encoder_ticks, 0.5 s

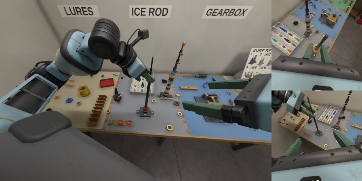R joints 119 47 -60 136 85 -67 33, 414 -50 333, 38 68 -63, 87 -49 0, 110. L joints 103 45 -51 127 74 -81 29, 496 114 276, 48 -49 -73, -72 -70 -1, 27. Torso joints 363. Base. Head 26 46. Camera 202 35 505, 63 30 -72, 44 -90 0
3404,2578,1370,3590,3012,1288,2420,110,3219,2565,1472,3493,2890,1123,2376,27,363,0,0,2048,2343,2570

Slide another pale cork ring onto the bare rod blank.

3404,2578,1370,3590,3013,1288,2420,110,3189,2577,1456,3506,2860,1149,2374,23,362,0,0,2048,2343,2569
